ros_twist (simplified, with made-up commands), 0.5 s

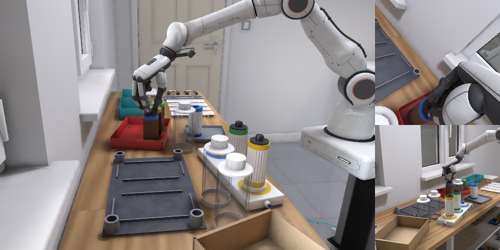R 719 -319 158, 0 0 -100, 99 13 0, 9, tips 21 47 176, 34 78 179, 8 78 177, -14 59 81, -31 59 73. Base. Camera 1004 760 484, -35 -87 -33, -93 37 3

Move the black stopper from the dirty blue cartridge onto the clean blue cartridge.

twist: {linear: {x: -0.001, y: 0.001, z: 0.009}, angular: {x: 0.00, y: 0.00, z: 0.00}}
gripper: {position: 0.000}
thumb: {thumb_x: 0.000, thumb_y: -0.008, thumb_z: 0.001}
index: {index_x: 0.000, index_y: 0.003, index_z: 0.000}
middle: {middle_x: 0.000, middle_y: 0.004, middle_z: 0.000}
ring: {ring_x: -0.002, ring_y: 0.003, ring_z: -0.002}
little: {little_x: -0.001, little_y: 0.003, little_z: 0.000}
cmd_vel: {linear: {x: 0.000, y: 0.000}, angular: {z: 0.000}}
